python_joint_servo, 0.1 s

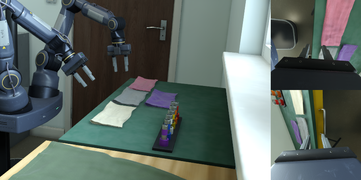R joints -50 7 -6 133 -72 43 3, 386 -78 850, 68 0 -73, -73 1 -68, 39. L joints -23 19 -6 94 -21 66 -66, 474 155 872, 15 0 -99, 99 0 15, 45. Torso joints 313. Base. Camera 898 -1495 1206, -20 95 -25, 97 22 6
right.servo_j([-0.869, 0.121, -0.107, 2.317, -1.260, 0.745, 0.061])
right.gripper.move(0.039)
left.servo_j([-0.393, 0.333, -0.110, 1.633, -0.373, 1.152, -1.156])
left.gripper.move(0.045)
torso.move(0.313)
base.move(0.000, 0.000, 0.000)

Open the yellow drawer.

right.servo_j([-0.869, 0.122, -0.106, 2.317, -1.259, 0.745, 0.060])
left.servo_j([-0.392, 0.333, -0.110, 1.632, -0.372, 1.152, -1.157])
base.move(-0.013, -0.013, -0.001)
